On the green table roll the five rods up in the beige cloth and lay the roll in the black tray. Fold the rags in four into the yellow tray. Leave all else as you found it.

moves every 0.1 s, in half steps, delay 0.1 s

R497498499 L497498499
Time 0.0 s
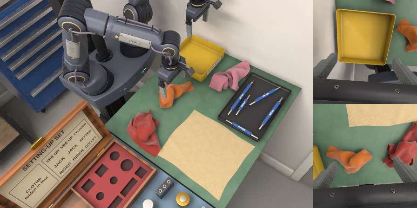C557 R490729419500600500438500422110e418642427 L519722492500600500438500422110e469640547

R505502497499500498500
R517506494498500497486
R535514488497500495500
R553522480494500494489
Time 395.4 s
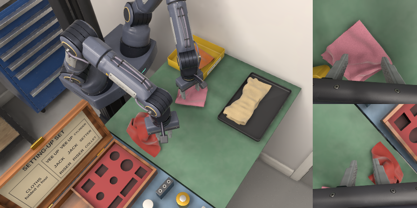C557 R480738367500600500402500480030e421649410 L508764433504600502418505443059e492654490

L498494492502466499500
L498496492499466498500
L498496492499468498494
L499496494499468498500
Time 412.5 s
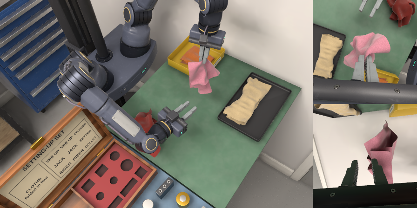C557 R507730396573509568432500573026e416669383 L518698422489598486408495538003e493649501

R498482515500506500500 L498498504502484503500
R499482517500506500500 L497500502502484503500
R499482514500506500500 L499500503501484502500
R498482515 L499498503501486502500
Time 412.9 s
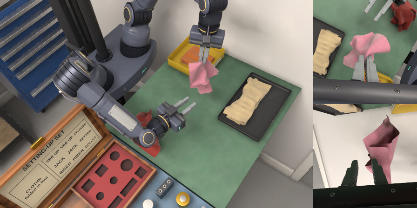C557 R507727399576509565435500576026e414665385 L518698422489598486404493527003e492649501

R498484515500504500500 L499498503501486502500
R499484514500506500500 L498498501501484502500
R499482514500506500500 L498498501503484501500
R498482515500506500500 L499498503503484501500
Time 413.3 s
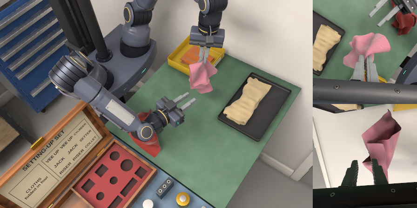C557 R507723402578509562438500579026e411661388 L518698422489598486402491515003e491649501

R498484515499506498500 L499500503502486503500
R499486514500506500500 L499500503501488502500
R499488510500504500500 L499498503501490502500
R498490508 L497498502500492500500
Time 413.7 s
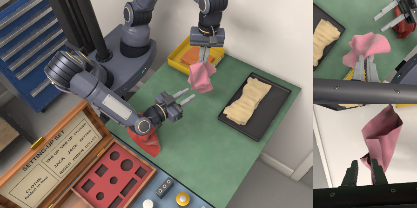C557 R507721404581509559441500581026e409659389 L518698422489598487401490506003e491649500

hold
hold
hold
hold
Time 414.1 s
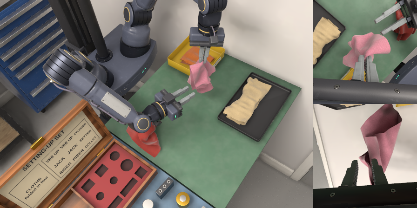C557 R507720405581509558442500581026e408658390 L518698422490598486401490503003e491648501

L499498503
hold
hold
hold
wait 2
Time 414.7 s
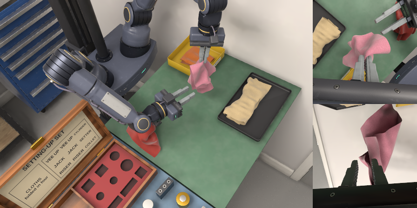C557 R507720405581509558442500581026e408658390 L518698422489598486401490503003e491648501

hold
R502498503
R506498506
R508498509
R512500512
R514500515
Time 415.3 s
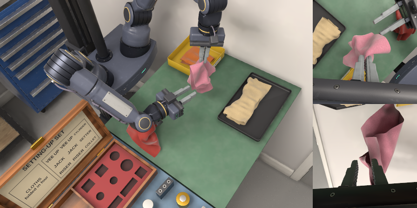C557 R509720406581509558442500581026e409658390 L518698422489598486401490503003e491648501

R515498514
R515498514
R517498516
R517500516
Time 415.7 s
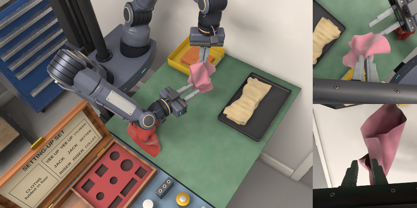C557 R512720408581509558442500581026e411659390 L518698422489598486401490503003e491648501

R515500514
R515500514
R513498513
R511498510
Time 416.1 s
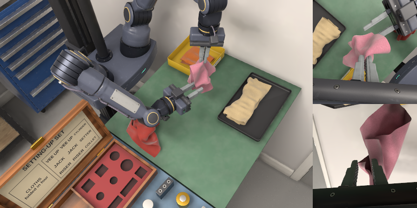C557 R515720411581509558442500581026e413659391 L518698422489598486401490503003e491648501

R506498506
R502498503e509498506
hold
R499498503
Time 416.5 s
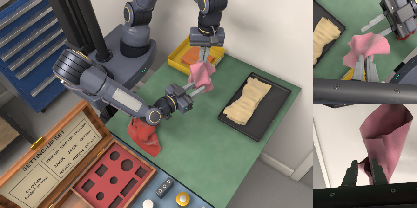C557 R517720412581509558442500581026e415659391 L518698422489598486401490503003e491648501

hold
hold
hold
R498498501500500500494
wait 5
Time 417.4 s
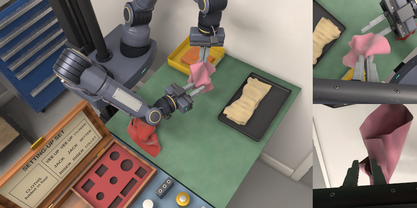C557 R517720412581509558442500581020e415659392 L518698422489598486401490503003e491648501

R499500503500500500495
hold
hold
R498498501500500500495
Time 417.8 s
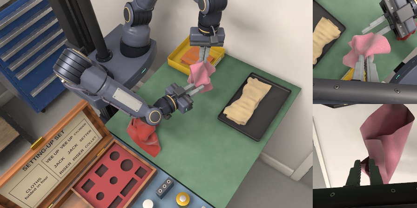C557 R517720412581509558442500581015e415659392 L518698422489598486401490503003e491648501

hold
hold
hold
R499498503499500498497
